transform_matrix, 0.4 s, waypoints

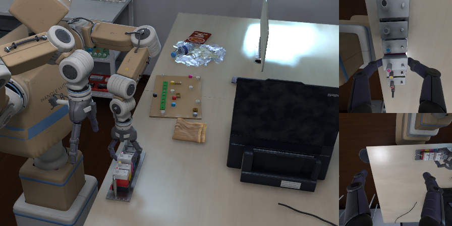R 281 -248 385, 0 0 -100, 0 100 0, 126, tips 0 -74 146, 0 74 147. L 284 47 97, 0 0 -100, 100 9 0, 48, tips 0 32 146, 0 -33 146. Base. Camera 724 -1097 1094, -20 81 -55, 97 25 2
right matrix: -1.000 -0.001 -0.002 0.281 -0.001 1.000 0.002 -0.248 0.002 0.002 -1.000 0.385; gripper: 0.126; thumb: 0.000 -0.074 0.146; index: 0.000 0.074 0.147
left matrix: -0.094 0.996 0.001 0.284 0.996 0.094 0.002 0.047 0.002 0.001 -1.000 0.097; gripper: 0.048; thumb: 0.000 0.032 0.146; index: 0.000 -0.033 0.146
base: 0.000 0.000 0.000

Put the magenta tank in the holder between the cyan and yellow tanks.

left matrix: -0.094 0.996 0.002 0.284 0.996 0.094 0.000 0.047 0.000 0.002 -1.000 0.081; gripper: 0.033; thumb: 0.000 0.012 0.140; index: 0.000 -0.002 0.137
